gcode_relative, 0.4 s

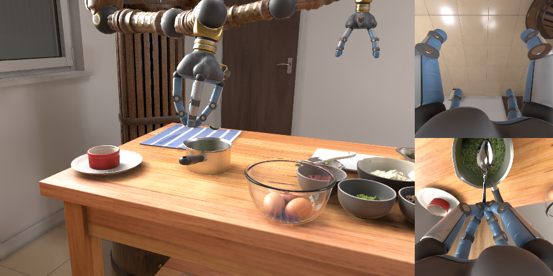R 936 -138 154, 11 -24 -96, 94 -29 18, 0, tips 0 -8 179, 10 1 180, 0 10 180, -10 0 180. L 524 812 303, 0 0 -100, 0 -100 0, 195, tips 0 110 179, 110 0 179, 0 -110 179, -110 0 179. Camera 1791 -438 365, -89 36 -28, 37 93 1

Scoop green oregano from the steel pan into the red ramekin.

T1 G91 G1 X-1.3 Y-0.5 Z-0.2
T2 G91 G1 X0.3 Y-0.4 Z0.2
